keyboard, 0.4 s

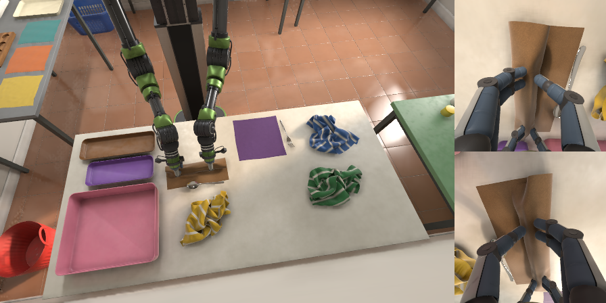R -257 1011 400, 0 100 0, -13 0 99, 13, tips 0 -15 146, 12 14 147, -12 15 147. L -98 1011 430, 1 100 -1, 13 -1 -99, 12, tips 0 15 145, 12 -14 147, -12 -15 146. Base. Camera 1057, -1 90 44, 100 1 0

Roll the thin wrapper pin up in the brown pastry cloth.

R> s1 x1 L> s1 index 0 -1 -1
